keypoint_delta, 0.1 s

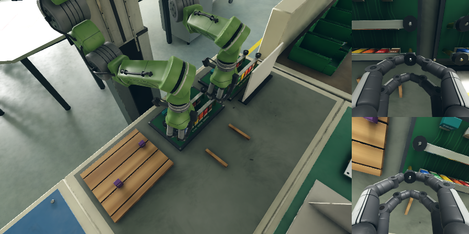R -18 550 318, 0 100 0, 44 -1 90, 16, tips 18 -17 146, 18 16 146, -18 4 142, -18 -6 142. L 130 551 467, 0 100 1, 72 0 70, 16, tips 19 16 146, 18 -16 146, -18 -5 142, -18 4 141. Base. Camera 1492, -6 82 57, 100 7 0

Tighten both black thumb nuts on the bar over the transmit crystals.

R496500495497499518498500479t501529484i500460475m500473482r500527483 L493499496494499483505499518t499470484i500541475m500527481r500473482 B500500500
